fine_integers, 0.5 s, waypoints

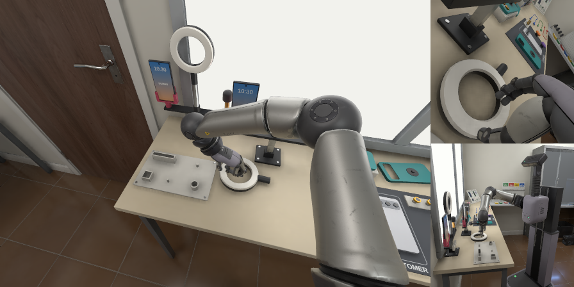R 464 -120 847, 0 0 -100, -43 -90 0, 45, tips 13 10 104, 20 68 105, 6 68 105, -9 34 56. Base. Head -10 48. Camera 128 -15 1361, 66 -12 -74, -17 -98 0
46378,-11983,84727,30627,-6874,-59,4533,1279,1027,10412,2023,6817,10525,557,6822,10533,-858,3422,5573,0,0,0,-1749,8371

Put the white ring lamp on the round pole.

49434,-10897,84734,30524,-7233,-119,4532,1292,1104,10463,2043,6765,10536,578,6853,10544,-859,3422,5583,2,8,-1,-1722,8369
